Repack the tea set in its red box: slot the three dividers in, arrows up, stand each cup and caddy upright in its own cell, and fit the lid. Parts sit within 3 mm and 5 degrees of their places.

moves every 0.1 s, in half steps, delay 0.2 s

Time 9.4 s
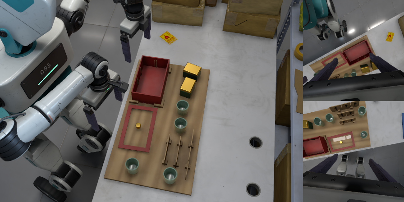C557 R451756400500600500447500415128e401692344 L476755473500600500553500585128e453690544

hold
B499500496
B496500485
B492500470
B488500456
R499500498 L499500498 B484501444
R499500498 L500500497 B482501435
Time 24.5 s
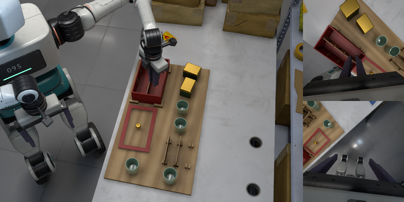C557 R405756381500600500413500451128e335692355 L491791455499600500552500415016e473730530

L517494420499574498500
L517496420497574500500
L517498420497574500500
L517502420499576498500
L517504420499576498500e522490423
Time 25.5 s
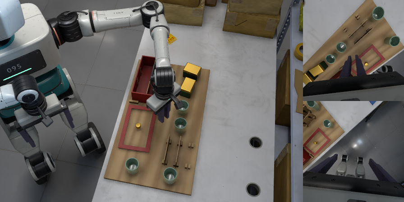C557 R405756381500600500413500451128e335692355 L500790411500600500423500436016e492725488

L514524436498574501500
L511526453497576500500
L506526471497576500500
L502520486499558498500
L502508496499528498500
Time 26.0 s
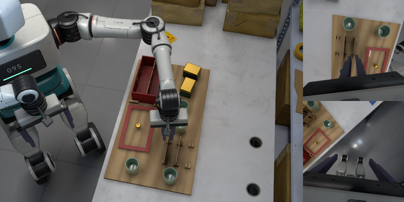C557 R405756381500600500413500451128e335692355 L503796395499600501400499502016e492727469

hold
hold
hold
L498524501
L498548501
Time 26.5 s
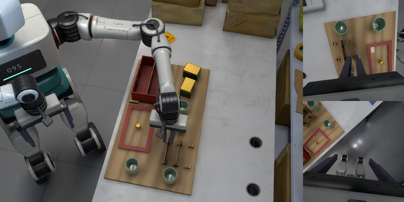C557 R405756381500600500413500451128e335692355 L504798394500600500402500522016e491728468

L498554501
L500544500
L500524500
L500508500
hold
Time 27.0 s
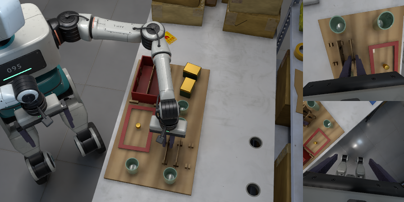C557 R405756381500600500413500451128e335692355 L503809394500600500402500521016e491731467

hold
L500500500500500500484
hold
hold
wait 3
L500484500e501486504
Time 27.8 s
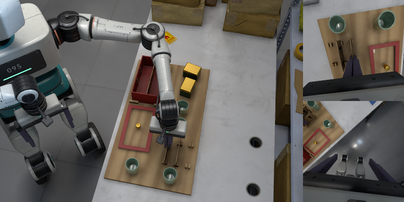C557 R405756381500600500413500451128e335692355 L503809394500600500402500521002e491732467

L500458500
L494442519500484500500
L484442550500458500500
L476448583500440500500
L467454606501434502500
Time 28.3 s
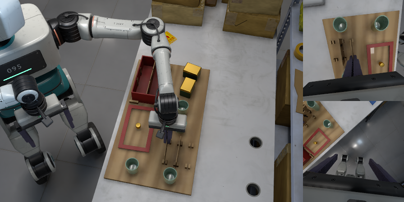C557 R405756381500600500413500451128e335692355 L502800397500600500401500513002e492728469

L463462621501434502500
L460468627501434502500
L460474627502434503500
L461478628502434503500
L459482629502434503500
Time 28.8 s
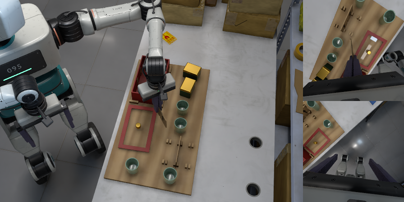C557 R405756381500600500413500451128e335692355 L493789427501600499412500453002e489727499

L459486629501434502500
L463496617503434500500e419522604
L469508598504434502500
L479514567502448503500
L490516531
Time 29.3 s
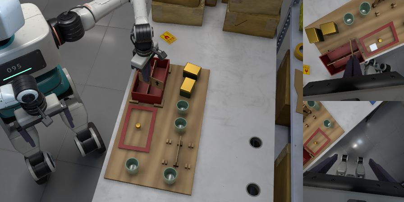C557 R405756381500600500413500451128e335692355 L483786460501600499456500410002e471731531

L499516508501494502500
L501514502
L500510500
hold
hold
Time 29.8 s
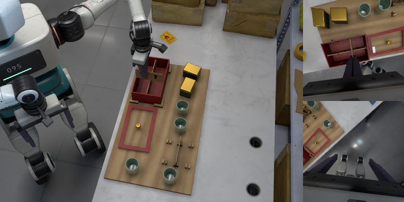C557 R405756381500600500413500451128e335692355 L481790466499600500472500404002e463732539

hold
L505512511500494500500
L508522521500486500500
L506522515
L502518506
L500516500
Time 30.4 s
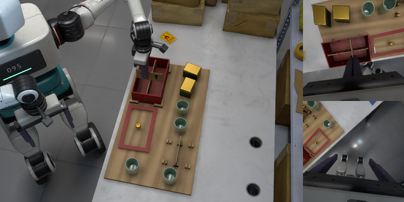C557 R405756381500600500413500451128e335692355 L482792469499600500477500403002e461732540

L499516498
L500510500e500504500
Le498506501
hold
hold
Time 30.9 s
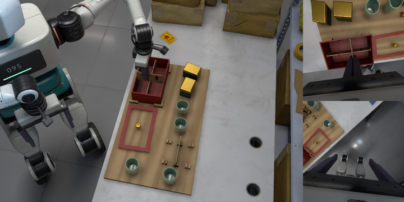C557 R405756381500600500413500451128e335692355 L482797469499600500478500402002e460732541

L500516500
L500532500
L500540500
L500538500
L500534500
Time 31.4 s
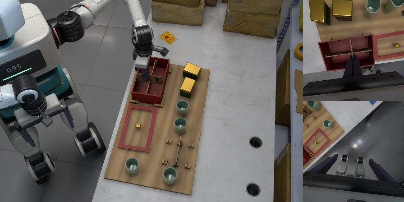C557 R405756381500600500413500451128e335692355 L482800469499600500478500402002e460732541

L500528500e500506500
L500516500
hold
hold
L500502500500500500514
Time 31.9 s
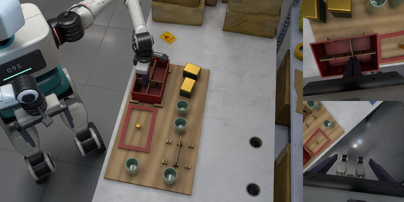C557 R405756381500600500413500451128e335692355 L482808469499600500478500402002e461732541

hold
hold
hold
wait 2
L500494500
L500470500
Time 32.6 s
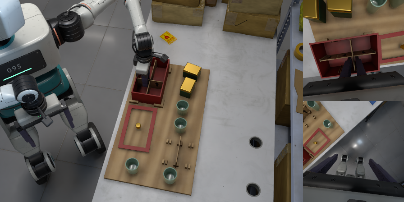C557 R405756381500600500413500451128e335692355 L482808469500600500478500402016e461732541

L499446498500502500500
L501438492500520500500
L508442480500542500500
L523454449500550500500
L536466416500552500500
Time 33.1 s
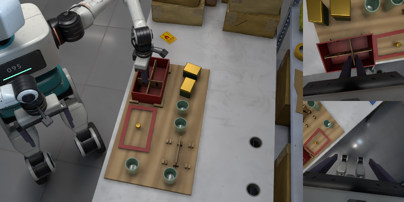C557 R405756381500600500413500451128e335692355 L482799469500600500472500404016e461732541

L544478396500552500500
L546486389500552500500
L548490388500550500500
L548494385499550498500
Re500498500 L548498385499552498500e544484388
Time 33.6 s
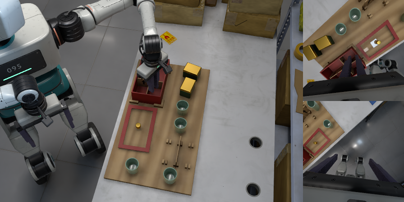C557 R405756381500600500413500451128e335692355 L491790446499600500430500429016e480728520

L550502387499552498500
L551506385498550497500
L550514387499550498500
L549520389499552498500
L546526399496552498500
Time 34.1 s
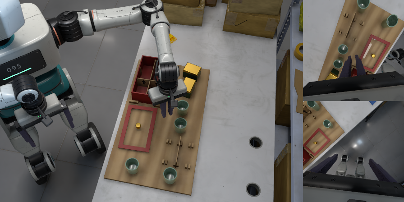C557 R405756381500600500413500451128e335691355 L504790415499600501405499470016e492725488

L536534426496550498500
L524536454498548497500
L513524481498530497500
L507508495
hold
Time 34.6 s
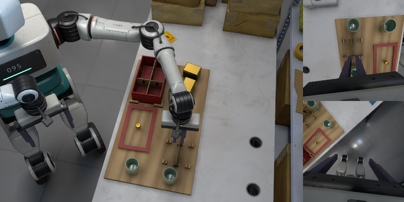C557 R405756381500600500413500451128e335691355 L514797392499600500402499517016e491727463

hold
hold
hold
L501524502
L501548502
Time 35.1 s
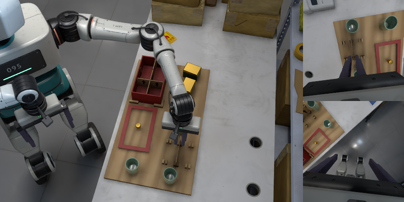C557 R405756381500600500413500451128e335691355 L514798391500600499402500521016e491728463

L500554500503500500500e497512492
L500544500
L500524500
hold
hold
